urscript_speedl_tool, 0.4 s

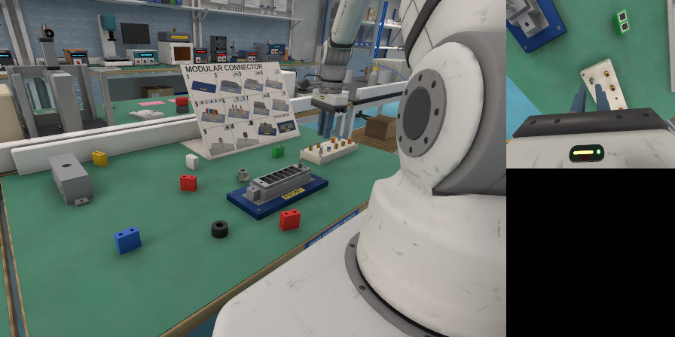R 223 252 814, -1 100 0, -37 0 93, 18. Base. Camera 346, 2 42 91, 100 -4 0

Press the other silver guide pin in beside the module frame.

speedl(in_tool([-0.004, 0.002, 0.032, 0.00, 0.00, 0.00]), a=5)
rq_move(214)
set_base([0.000, 0.000, 0.000])
